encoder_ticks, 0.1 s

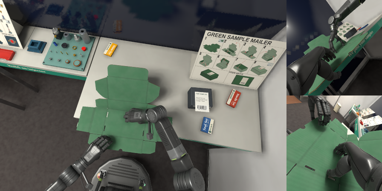R joints 48 23 -51 75 79 -73 -59, 481 -61 818, 0 1 -100, -3 100 1, 70, tips 14 6 124, 20 93 126, 3 88 126, -12 88 122, -28 90 109. L joints -22 26 -27 119 -4 -8 14, 328 63 807, 56 -36 -75, -63 41 -66, 53, tips 15 -13 124, 21 -80 125, 4 -82 125, -12 -81 122, -27 -83 109. Torso joints 324. Base. Camera 328 -133 1715, 33 6 -94, 18 -98 0
2589,2306,1469,2901,2943,1212,1378,70,14,6,124,20,93,126,3,88,126,-12,88,122,-28,90,109,1800,2344,1737,3401,2006,1955,2211,53,15,-13,124,21,-80,125,4,-82,125,-12,-81,122,-27,-83,109,324,0,0,2048

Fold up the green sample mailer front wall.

2585,2308,1467,2908,2936,1217,1384,68,13,6,124,20,89,125,3,87,126,-12,88,122,-28,90,109,1795,2343,1740,3404,2004,1962,2209,35,16,-28,122,21,-73,125,4,-77,125,-12,-81,122,-27,-83,109,325,0,0,2048
